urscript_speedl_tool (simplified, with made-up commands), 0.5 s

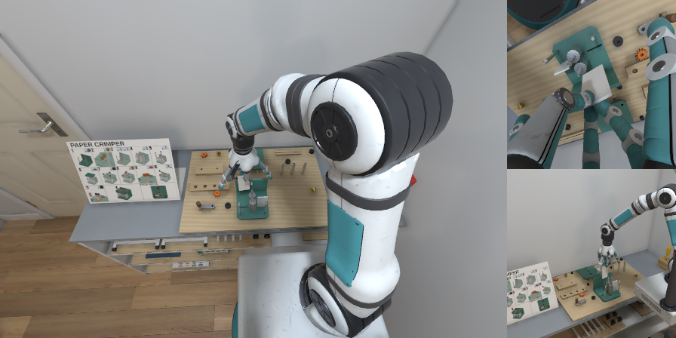R -32 649 447, 0 100 0, -24 0 97, 2, tips 0 -7 146, 94 -31 144, 6 8 147, -6 7 147, -90 -29 145. Base. Camera 905, 0 81 59, 100 0 0

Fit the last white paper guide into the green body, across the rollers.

speedl(in_tool([0.014, -0.012, 0.043, 0.00, 0.00, 0.00]), a=5)
rq_move(255)
set_thumb([0.000, 0.000, 0.000])
set_index([0.000, 0.000, 0.000])
set_middle([-0.003, -0.002, -0.001])
set_ring([0.000, 0.000, 0.000])
set_little([0.000, 0.000, 0.000])
set_base([0.000, 0.000, 0.000])
